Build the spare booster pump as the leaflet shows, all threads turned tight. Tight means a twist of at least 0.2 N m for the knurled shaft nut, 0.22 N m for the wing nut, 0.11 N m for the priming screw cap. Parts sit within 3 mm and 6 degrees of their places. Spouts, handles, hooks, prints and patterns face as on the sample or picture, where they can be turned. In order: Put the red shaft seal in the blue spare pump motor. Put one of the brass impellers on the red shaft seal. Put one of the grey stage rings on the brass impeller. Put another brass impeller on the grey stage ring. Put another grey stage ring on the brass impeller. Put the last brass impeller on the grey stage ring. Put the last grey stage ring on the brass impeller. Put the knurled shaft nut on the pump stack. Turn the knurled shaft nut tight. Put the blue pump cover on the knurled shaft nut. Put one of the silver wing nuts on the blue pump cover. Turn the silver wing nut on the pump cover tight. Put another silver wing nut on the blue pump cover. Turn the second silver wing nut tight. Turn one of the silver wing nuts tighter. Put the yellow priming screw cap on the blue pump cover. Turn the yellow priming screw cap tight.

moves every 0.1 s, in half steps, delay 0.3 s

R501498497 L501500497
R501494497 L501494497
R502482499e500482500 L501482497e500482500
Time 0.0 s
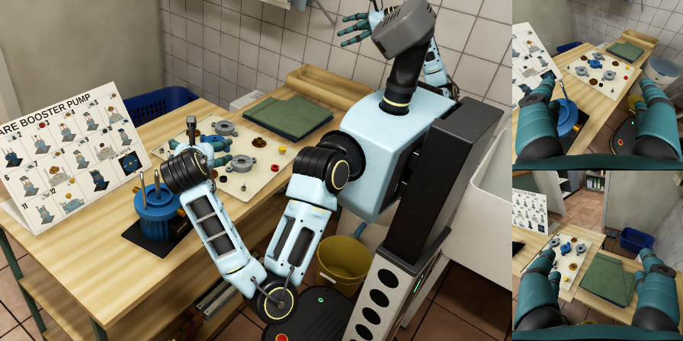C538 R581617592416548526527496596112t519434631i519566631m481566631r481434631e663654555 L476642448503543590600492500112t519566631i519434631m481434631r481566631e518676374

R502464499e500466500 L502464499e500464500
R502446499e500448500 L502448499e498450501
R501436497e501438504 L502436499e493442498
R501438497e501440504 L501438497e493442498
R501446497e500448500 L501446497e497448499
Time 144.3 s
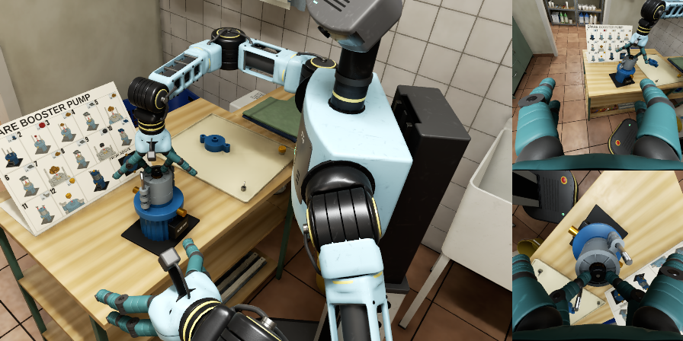C538 R446666453500600501401500517112t518408616i519593615m481518631r481483630e487608518 L471621340444543571576492565112t519566631i519434631m481434631r481566631e551655312

R486498521499644502500
R489498524499644502500
R495498526500644500500
R501498526500642500500
R506498525500642500500e509494512
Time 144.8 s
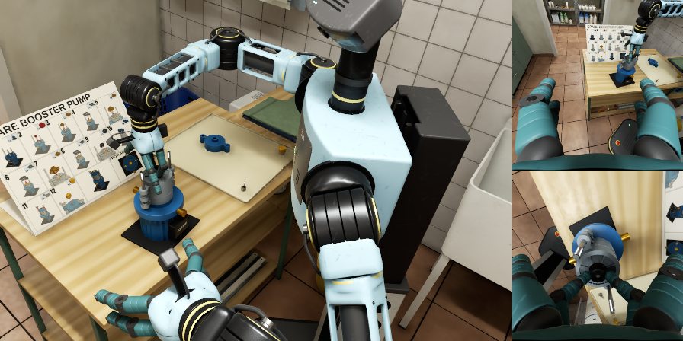C538 R442666456500600500461500592112t518408616i519593615m481518631r481483630e488608518 L471621340444543571576492565112t519566631i519434631m481434631r481566631e551655312

R510498525500644500500
R515498522500644500500
R519498519500644500500
R523498514500642500500
R524498511500642500500
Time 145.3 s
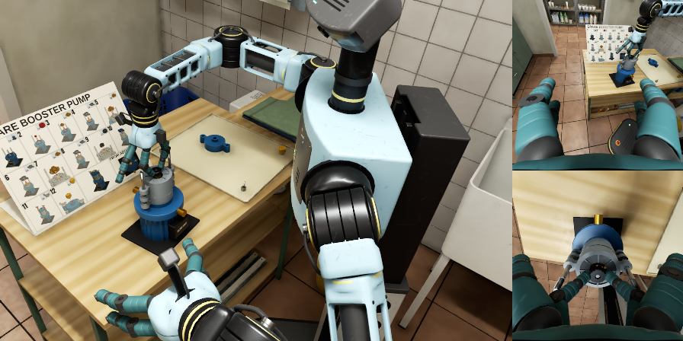C538 R443667461500600500573500569112t518408616i519593615m481518630r481482630e490608522 L471621340444543571576492565112t519566631i519434631m481434631r481566631e551655312

R526498505500644500500e506496506
R525498500500644500500e507494509
R525498496500644500500e503492503
R522500491498644499500
R519500488498644499500
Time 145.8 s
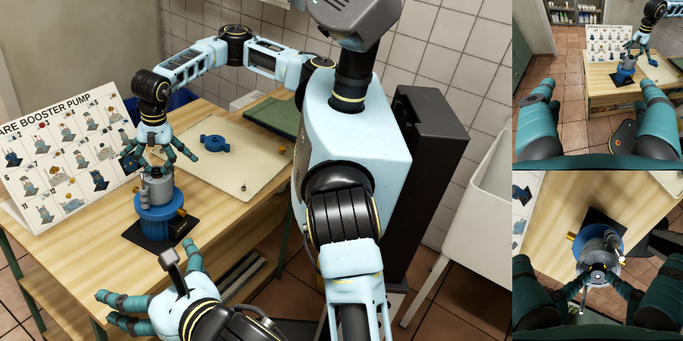C538 R448667462499600500597501477112t518408616i519593615m481518631r481483630e493608525 L471621340444543571576492565112t519566631i519434631m481434631r481566631e551655312

R516498484498644499500
R511498481498644499500
R507498481500636500500
R505498487500594500500
R504498495500548500500
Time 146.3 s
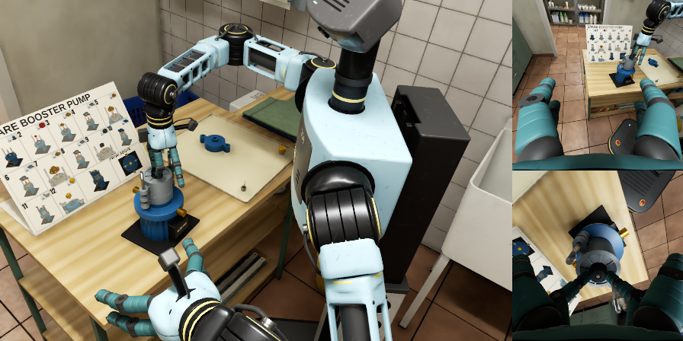C538 R451667459499600500522501403112t518408616i519593615m481518631r481483630e492608524 L471621340444543571576492565112t519566631i519434631m481434631r481566631e551655312

hold
hold
hold
Rm500506500r500495500
Rm500510500r500491500
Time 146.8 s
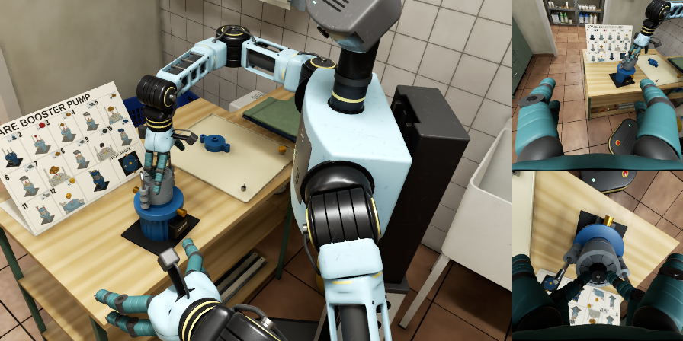C538 R451667457500600501480501402112t518408616i519593615m481518631r481483630e491608522 L471621340444543571576492565112t519566631i519434631m481434631r481566631e551655312

Rm500509499r500492499
Rm500506500r500492500
Rm500500501r500498500
Rm500497501r500500501
Rr500502501
R502500501
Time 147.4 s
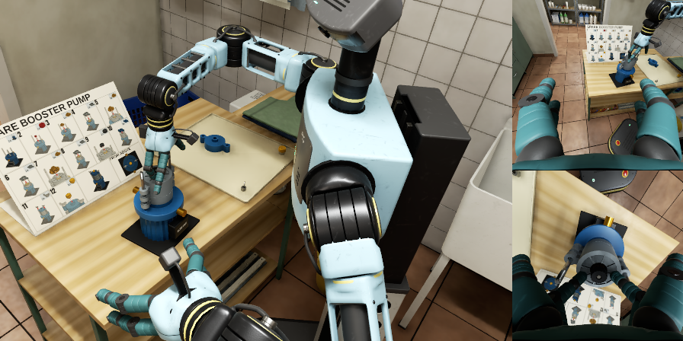C538 R451666457500600501481501402112t518408616i519593615m481528631r481474630e491608523 L471621340444543571576492565112t519566631i519434631m481434631r481566631e551655312

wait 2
R501496509500452500500
R500494517500402500500e507494509
R498492523500368500500e511492512
R496492524500358500500e511492512
R491492520500356500500
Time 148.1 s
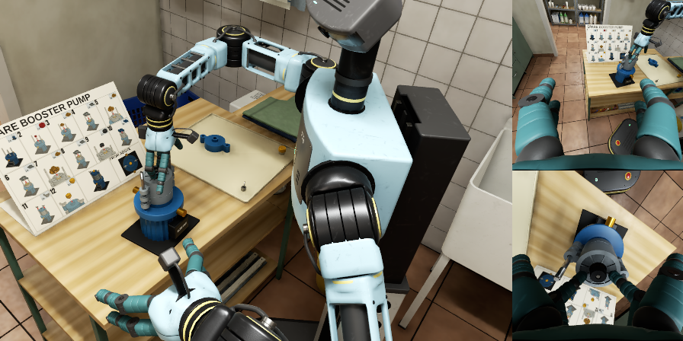C538 R451666459500600501516501401112t518408616i519593615m481524631r481476631e491608523 L471621340444543571576492565112t519566631i519434631m481434631r481566631e551655312

R485494518500356500500
R483496513500356500500
R480498508500356500500
R480498503502356501500
R479498499502356501500
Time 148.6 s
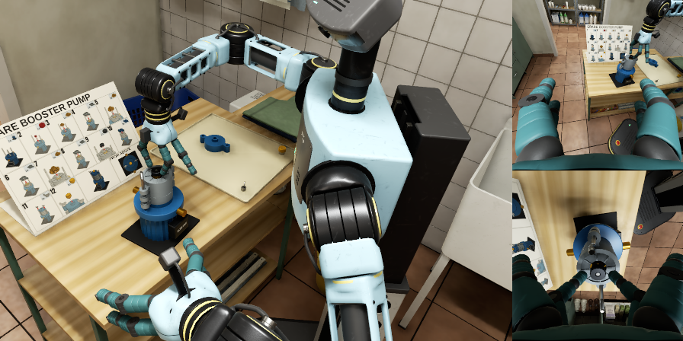C538 R448665462500600500592500460112t518408616i519593615m481524631r481476631e493607525 L471621340444543571576492565112t519566631i519434631m481434631r481566631e551655312

R481500493500356500500e488496485
R483500488500356500500
R486498485499356502500
R491498484499356502500
R496498482500356500500
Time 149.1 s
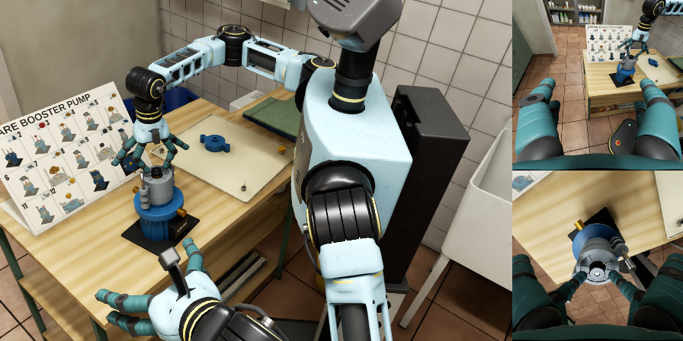C538 R444665462500600500577499564112t518408616i519593615m481524631r481476631e490607522 L471621340444543571576492565112t519566631i519434631m481434631r481566631e551655312

R499500478500358500500
R504500478500358500500
R509500480500356500500e493496489
R515498482500356500500
R518498485500356500500
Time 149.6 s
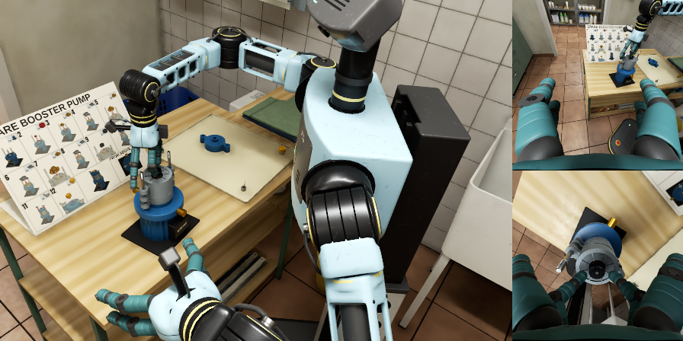C538 R442665457500600501477499597112t518408616i519593615m481524631r481476631e488608518 L471621340444543571576492565112t519566631i519434631m481434631r481566631e551655312

R520500490498356499500
R524504493498356499500
R523506500500358500500
R524506504500358500500
R525506509501356498500e507498509
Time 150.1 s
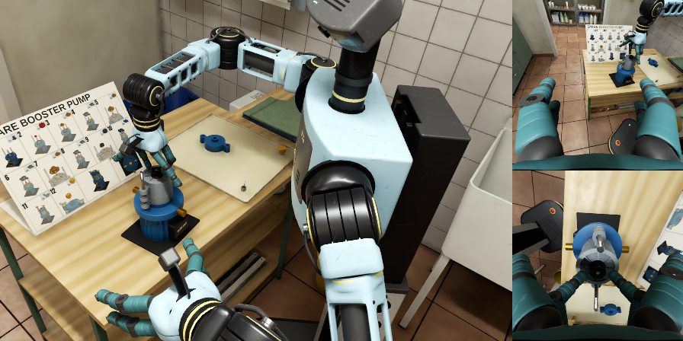C538 R446665453500600500403500523112t518408616i519593615m481524631r481476631e487608518 L471621340444543571576492565112t519566631i519434631m481434631r481566631e551655312

R521506512501364498500
R516504510501406498500
R509502505500452500500
R503500503
hold
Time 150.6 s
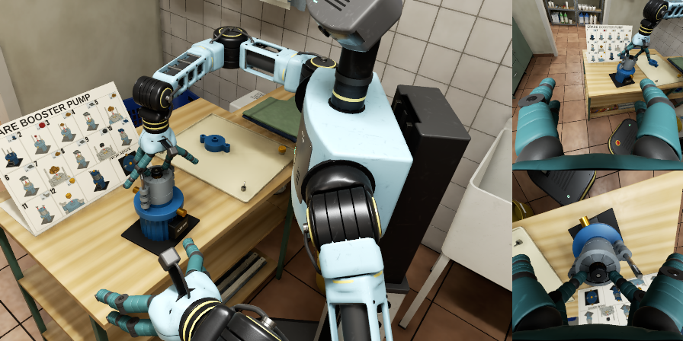C538 R450667455500600500432500427112t518408616i519593615m481524631r481476631e489608521 L471621340444543571576492565112t519566631i519434631m481434631r481566631e551655312

hold
Rm500492500r500509501
Rm500485497r500515496
Rm500484495r500516495
Rm500484494r500516494
hold
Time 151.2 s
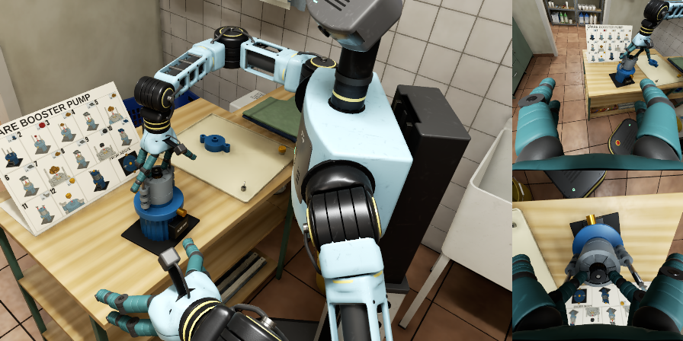C538 R450667455500600500434500425112t518408616i519593615m481521631r481480631e489608521 L471621340444543571576492565112t519566631i519434631m481434631r481566631e551655312

hold
hold
Rr500515494
hold
hold
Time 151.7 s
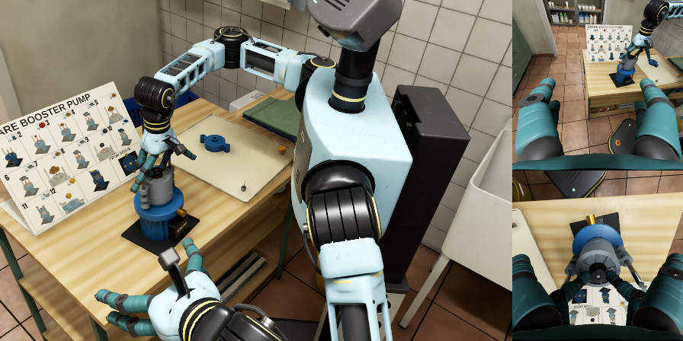C538 R450667455500600500434500425112t518408616i519593615m481519631r481483631e489608521 L471621340444543571576492565112t519566631i519434631m481434631r481566631e551655312

R497498497500548500500
R490498492500598500500
R484498492500632500500
R480498495500642500500
R478498501499644502500e491498488
R479498505499644502500e494496494
R481498510499644502500e499494496
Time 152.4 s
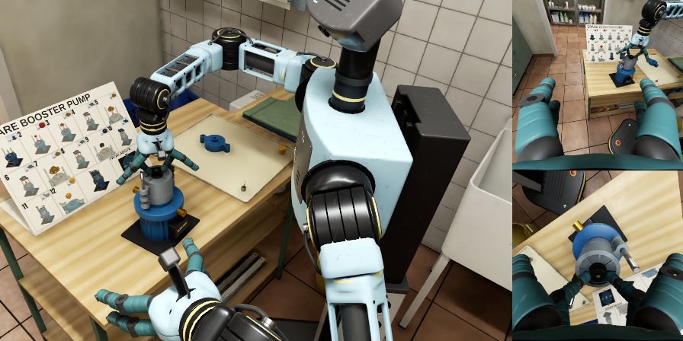C538 R447667453500600500401500483112t518408616i519593615m481519631r481483630e488609518 L471621340444543571576492565112t519566631i519434631m481434631r481566631e551655312

R482498515499644502500
R487498519502644501500
R490498522500644500500
R495498526499644502500
R500498525499642502500
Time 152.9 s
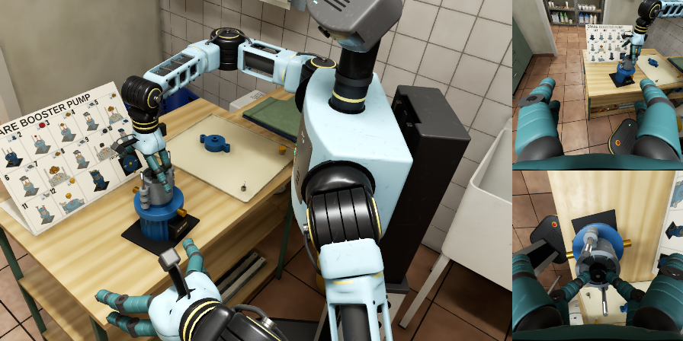C538 R443667455500600500441500581112t518408616i519593615m481518631r481482631e487609518 L471621340444543571576492565112t519566631i519434631m481434631r481566631e551655312

R506498525500642500500
R510498525500644500500e511494512
R514498522500644500500
R519498519500644500500
R522498516500642500500
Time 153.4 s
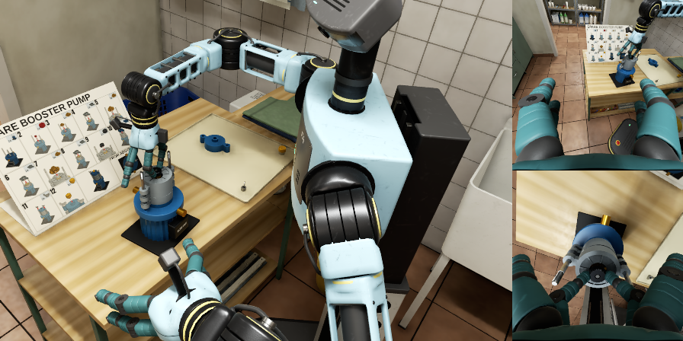C538 R443667460500600500546500589112t518408616i519593615m481518631r481482631e490609521 L471621340444543571576492565112t519566631i519434631m481434631r481566631e551655312

R523498512500642500500
R525498507500644500500
R525498500500644500500e506498508
R525500496498644499500e501498503
R522500491498644499500e501494498
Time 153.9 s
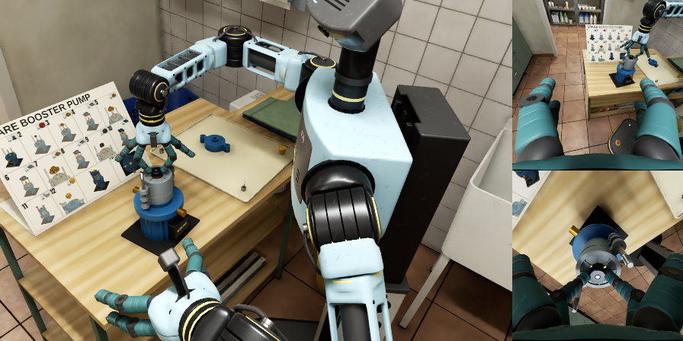C538 R447667463499600500600501499112t518408616i519593615m481518631r481482631e492609524 L471621340444543571576492565112t519566631i519434631m481434631r481566631e551655312

R520498486498644499500
R517498483498644499500
R511498481498644499500
R507498481500634500500
R505498487500594500500
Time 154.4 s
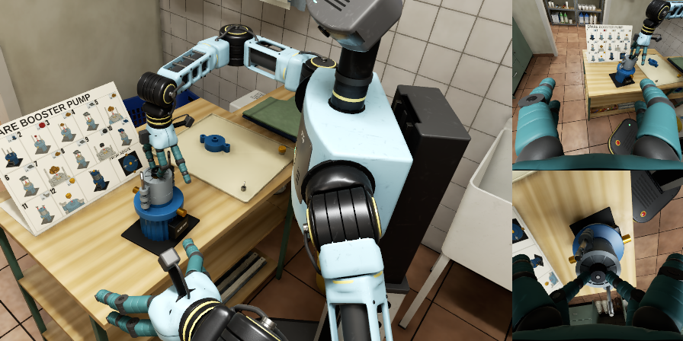C538 R451667460499600500543501410112t518408616i519593615m481518631r481483630e492608524 L471621340444543571576492565112t519566631i519434631m481434631r481566631e551655312

R502498494500548500500
hold
hold
hold
Rm500505500r500495500
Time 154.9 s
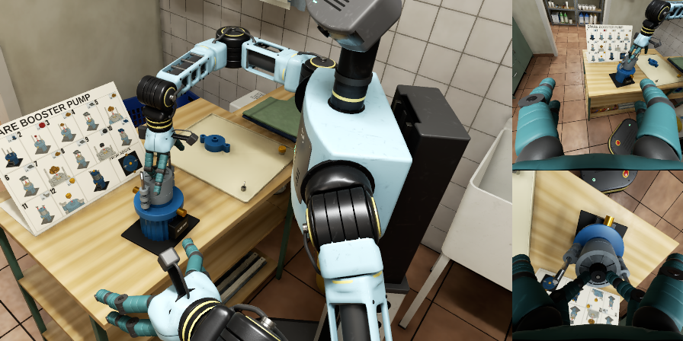C538 R451667457500600501481501402112t518408616i519593615m481518631r481483630e491609522 L471621340444543571576492565112t519566631i519434631m481434631r481566631e551655312

Rm500509500r500491500
Rm500510500r500492499
Rm500507500r500492500
Rm500500501r500498500
Rm500497501r500501501
Rm500496500
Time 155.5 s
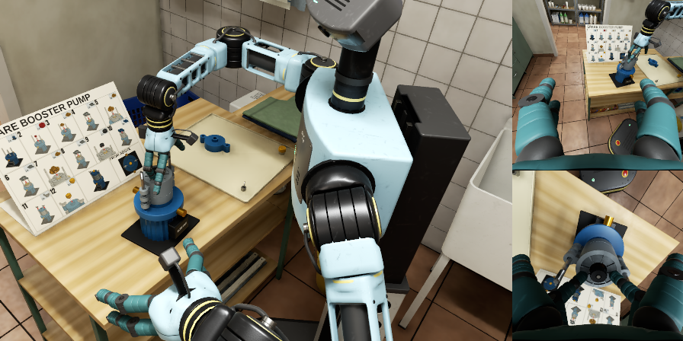C538 R451667457500600501481501402112t518408616i519593615m481528631r481475630e491609522 L471621340444543571576492565112t519566631i519434631m481434631r481566631e551655312

R504500501
hold
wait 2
R501496509500452500500
R500494517500402500500
R498492523500368500500
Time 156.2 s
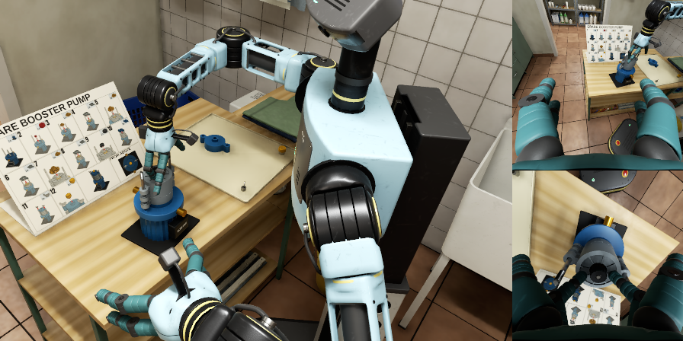C538 R451667457500600501481501402112t518408616i519593615m481524631r481476631e491609522 L471621340444543571576492565112t519566631i519434631m481434631r481566631e551655312

R494492523500358500500e509494510
R491492520500356500500e506492506
R485494518500356500500e503492503
R483496513500356500500
R480496508500356500500
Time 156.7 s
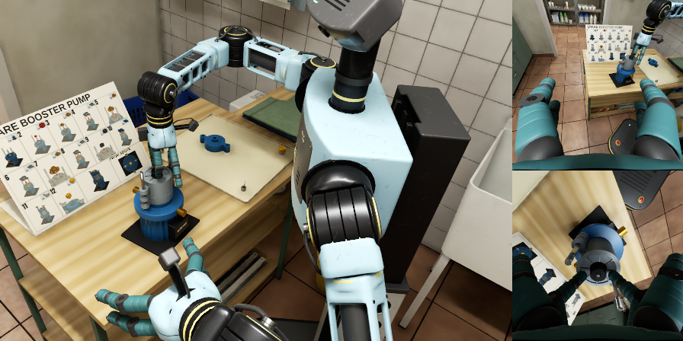C538 R450666461500600500557500418112t518408616i519593615m481524631r481476631e493608525 L471621340444543571576492565112t519566631i519434631m481434631r481566631e551655312

R480498503502356501500
R481498500502356501500
R481500493500356500500
R483500488500356500500
R486500485500356500500e486496480
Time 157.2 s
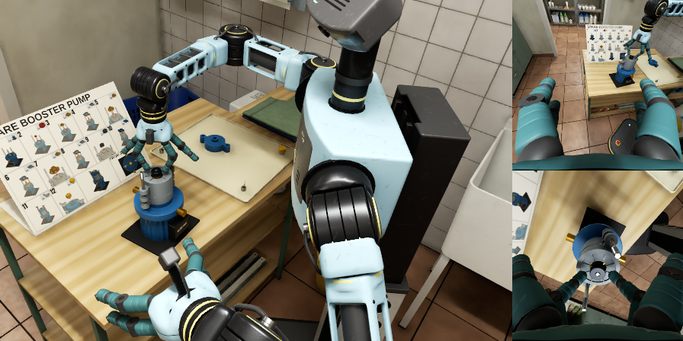C538 R446665463500600500599500514112t518408616i519593615m481524631r481476631e492608523 L471621340444543571576492565112t519566631i519434631m481434631r481566631e551655312

R491498482499356502500
R496498482499356502500
R499498478500358500500
R504500478500358500500
R509500480500356500500
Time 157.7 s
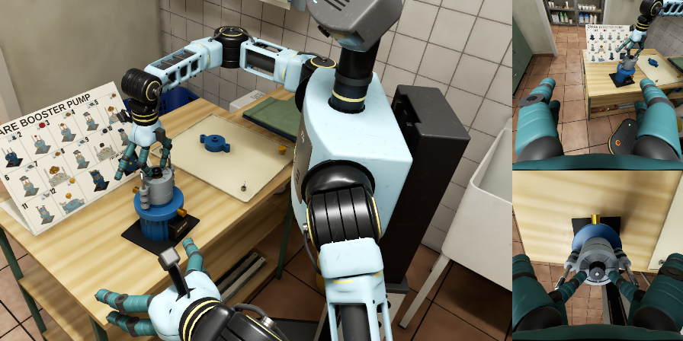C538 R442665459500600501531499595112t518408616i519593615m481524631r481476631e489608520 L471621340444543571576492565112t519566631i519434631m481434631r481566631e551655312

R515500482498356499500
R518498485500356500500
R520500490500356500500e501494498
R523502495500356500500
R523504500501358498500
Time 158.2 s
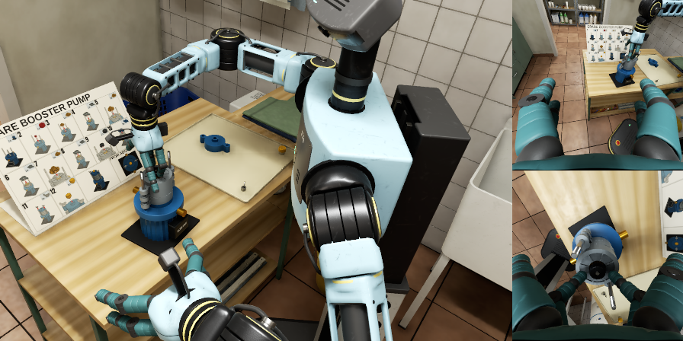C538 R443665455500600500429499571112t518408616i519593615m481524631r481476631e487609518 L471621340444543571576492565112t519566631i519434631m481434631r481566631e551655312

R524506504501358498500
R525508509501356498500
R521506512500364500500
R516504510500406500500
R509502505500452500500
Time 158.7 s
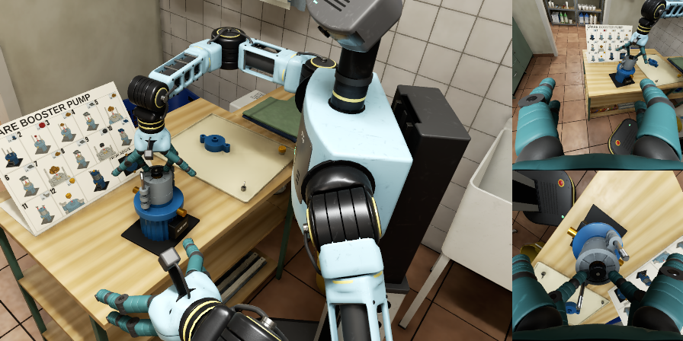C538 R448666454500600501405500468112t518408616i519593615m481524631r481476631e488609519 L471621340444543571576492565112t519566631i519434631m481434631r481566631e551655312

hold
hold
hold
Rm500493500r500508500
Rm500486497r500514497
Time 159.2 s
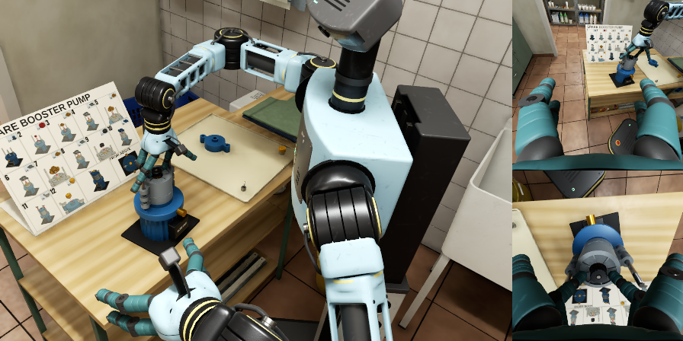C538 R450667455499600500435500424112t518408616i519593615m481524631r481476631e489609521 L471621340444543571576492565112t519566631i519434631m481434631r481566631e551655312

Rm500484495r500516495
Rm500484494r500516494
hold
hold
R501498503
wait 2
R496498499500550500500
R489498494500598500500
R484498492500632500500e488496485
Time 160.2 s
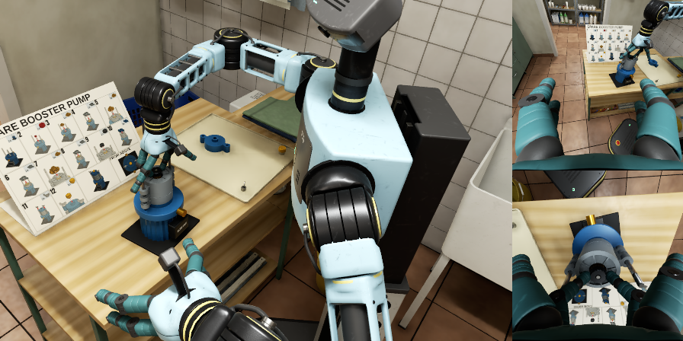C538 R450667455500600500434500425112t518408616i519593615m481519631r481482630e489609521 L471621340444543571576492565112t519566631i519434631m481434631r481566631e551655312

R480498495499642502500e490494486
R478498501499644502500e491496488
R479498505499644502500e494498492
R480498510499644502500
R482498515499644502500
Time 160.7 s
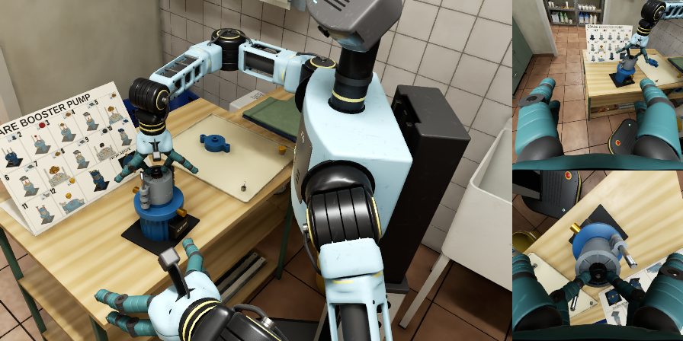C538 R447667453500600501400500494112t518408616i519593615m481519630r481483630e487609518 L471621340444543571576492565112t519566631i519434631m481434631r481566631e551655312

R487498519499644502500
R490498522500644500500
R494498523500644500500
R500498525500642500500
R504498525501642503500e511496517
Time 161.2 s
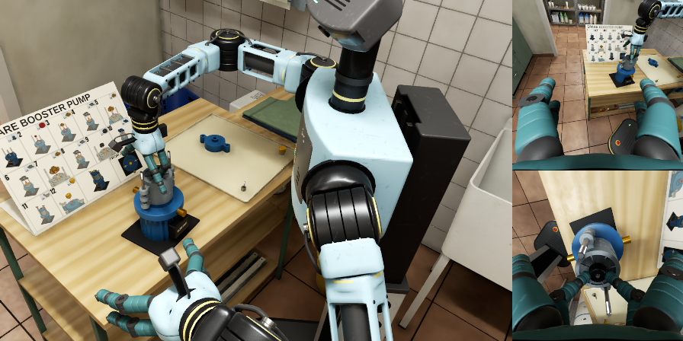C538 R443667456500600500451500587112t518408616i519593615m481518630r481482630e488609518 L471621340444543571576492565112t519566631i519434631m481434631r481566631e551655312

R508498524501642503500e511494517
R513498524500644500500e513494517
R518498521500644500500
R522498516500644500500
R524498511500644500500
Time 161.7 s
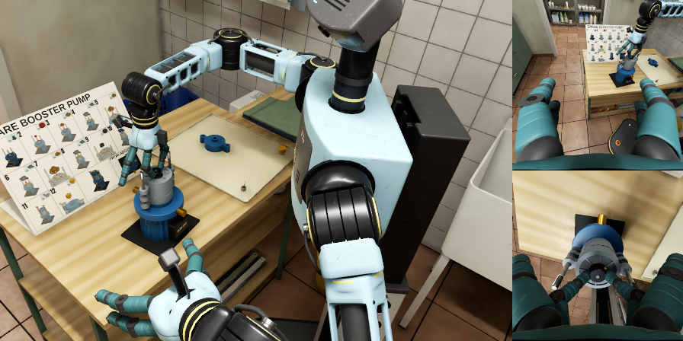C538 R443667460499600500555500583112t518408616i519593615m481518630r481482630e490609522 L471621340444543571576492565112t519566631i519434631m481434631r481566631e551655312

R525498507500644500500
R525498500500644500500
R525498496498644499500e502496505
R522498491498642499500
R519498488498642499500
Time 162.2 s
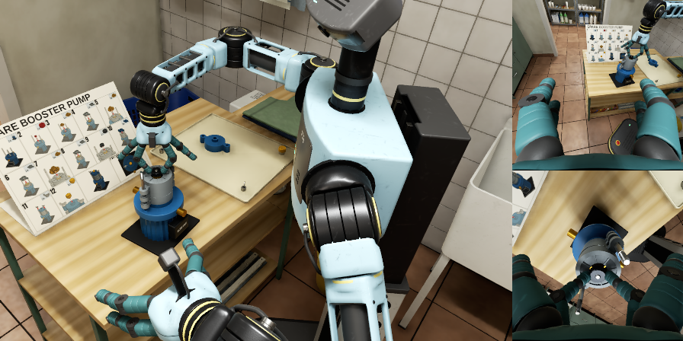C538 R447667462499600501599501487112t518408616i519593615m481518630r481483630e493610525 L471621340444543571576492565112t519566631i519434631m481434631r481566631e551655312

R516498484498644499500
R511498481500644500500
R507498481500636500500
R505498487500594500500
R505498493498548499500
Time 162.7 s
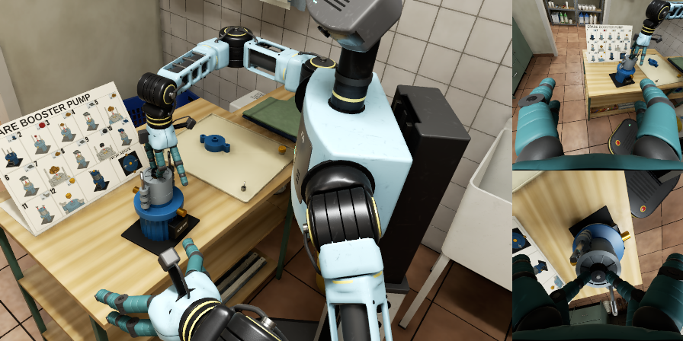C538 R451667460500600500533501406112t518408616i519593615m481519630r481483630e492610524 L471621340444543571576492565112t519566631i519434631m481434631r481566631e551655312

R503498499
hold
R504498501499500502500
hold
hold
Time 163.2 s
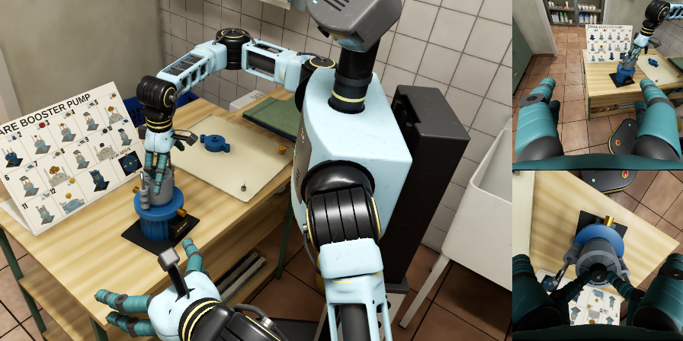C538 R451667457500600500481500402112t518408616i519593615m481519630r481483630e491610523 L471621340444543571576492565112t519566631i519434631m481434631r481566631e551655312

Rm500505500r500494500
Rm500509500r500491500
Rm500510500r500492499
Rm500506500r500493500
Rm500499500r500498500
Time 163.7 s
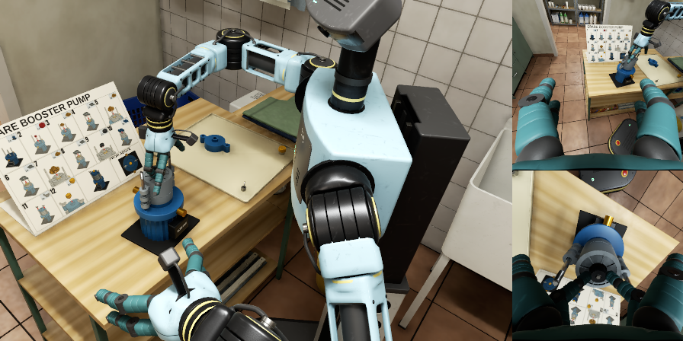C538 R451667457500600500481500402112t518408616i519593615m481521630r481481630e491610523 L471621340444543571576492565112t519566631i519434631m481434631r481566631e551655312

Rr500501501
hold
Rm500498501
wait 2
R501496509500452500500
R500494517500404500500e507490511
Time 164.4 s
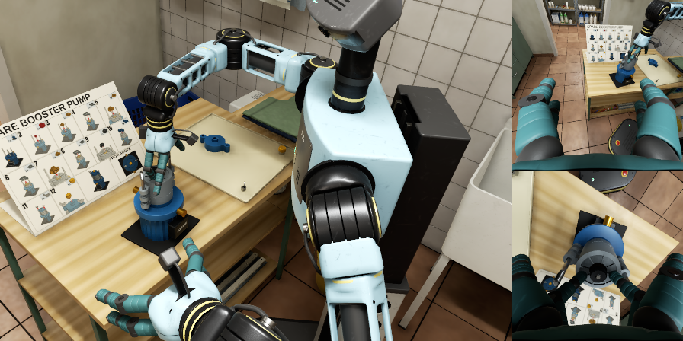C538 R451667457500600500481500402112t518408616i519593615m481525631r481476631e491610523 L471621340444543571576492565112t519566631i519434631m481434631r481566631e551655312

R498492523500370500500
R496492524500362500500
R491492520502360501500
R486494516502358501500
R483496513502358501500
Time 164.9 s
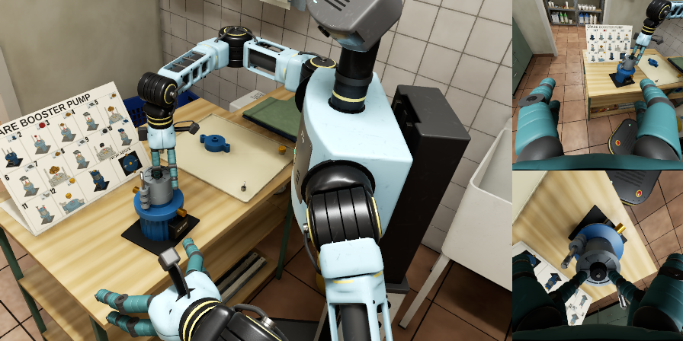C538 R451666460500600500546500411112t518408616i519593615m481524631r481476631e493609525 L471621340444543571576492565112t519566631i519434631m481434631r481566631e551655312

R482498509500358500500
R482498504500360500500
R481498500500360500500e489496490
R480498495502360501500e487492483
R482498491502358501500
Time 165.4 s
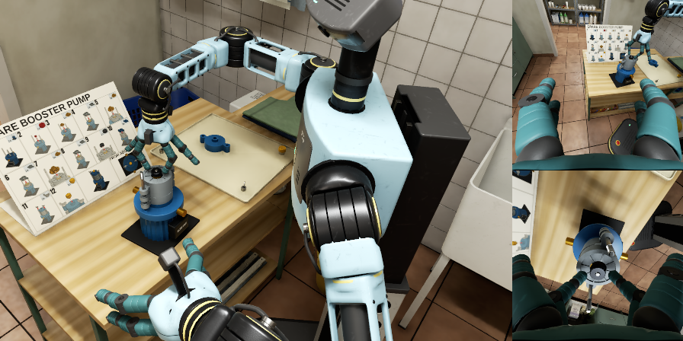C538 R447665463500600500600500500112t518408616i519593615m481524631r481476631e492609524 L471621340444543571576492565112t519566631i519434631m481434631r481566631e551655312

R486500486500358500500
R489500483500358500500
R494500481500360500500
R498498480499360502500
R504498478498360499500
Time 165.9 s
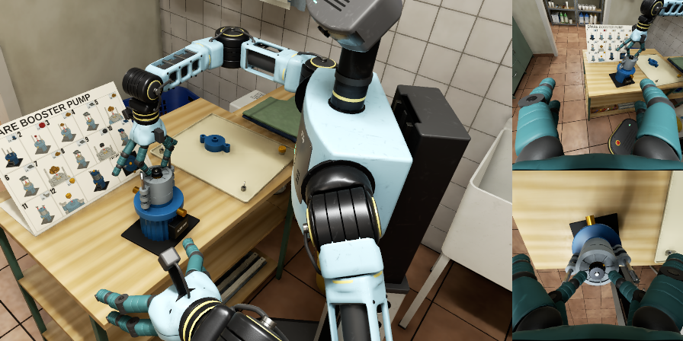C538 R442665460500600501537499593112t518408616i519593615m481524631r481476631e489609521 L471621340444543571576492565112t519566631i519434631m481434631r481566631e551655312

R509500480500358500500
R513500481500358500500e494496494
R516500484500358500500e500494494
R519500490500360500500e498496499
R522502493500360500500e501500503
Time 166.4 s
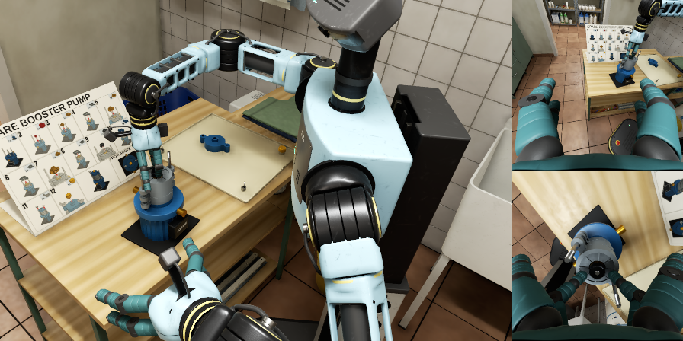C538 R443665455500600501443499582112t518408616i519593615m481524631r481476631e487609518 L471621340444543571576492565112t519566631i519434631m481434631r481566631e551655312

R524504498498360499500
R525506502501360498500
R523506506501360498500
R521506507501366498500
R514504507500406500500
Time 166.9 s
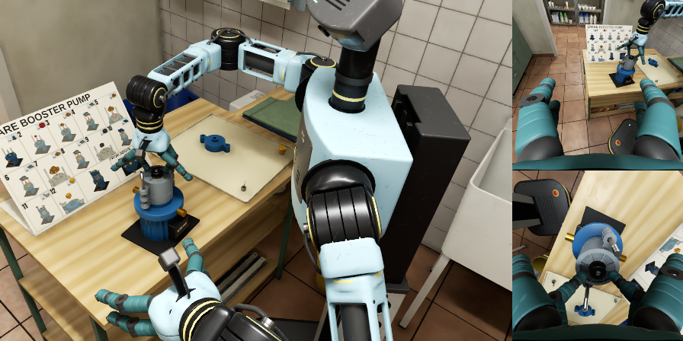C538 R447666454499600500401499489112t518408616i519593615m481524631r481476631e488609519 L471621340444543571576492565112t519566631i519434631m481434631r481566631e551655312

hold
R503500503500486500500
hold
hold
Rm500493500r500509501
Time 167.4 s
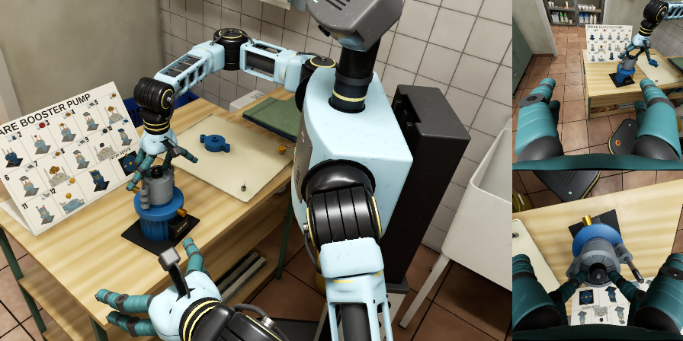C538 R450667455499600500427500432112t518408616i519593615m481524631r481476631e489610520 L471621340444543571576492565112t519566631i519434631m481434631r481566631e551655312

Rm500485496r500515496
Rm500484495r500516495
Rm500484494r500516494
hold
hold
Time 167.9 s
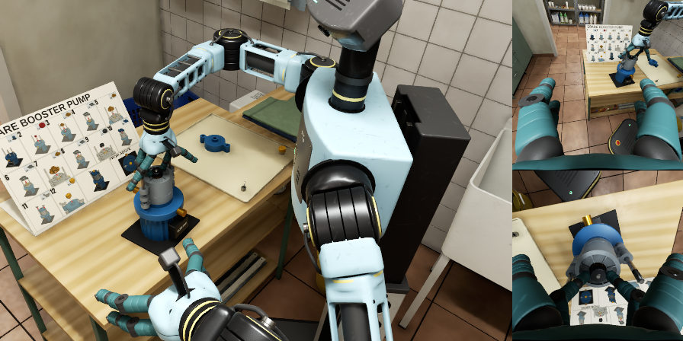C538 R450667455500600500426500432112t518408616i519593615m481519631r481482631e489610520 L471621340444543571576492565112t519566631i519434631m481434631r481566631e551655312

Rr500515494
hold
hold
R497498497500544500500
R491498495500586500500
R486498493500616500500e488494485
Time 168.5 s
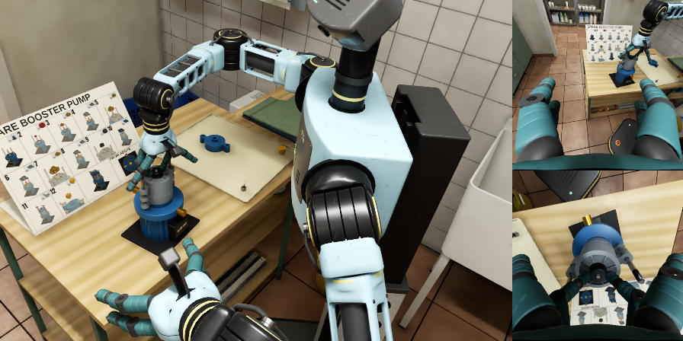C538 R450667455500600500426500432112t518408616i519593615m481519631r481483630e489610520 L471621340444543571576492565112t519566631i519434631m481434631r481566631e551655312

R482498496499624502500
R481498500499628502500
R481498506499628502500
R482498509499628502500
R485498514499626502500
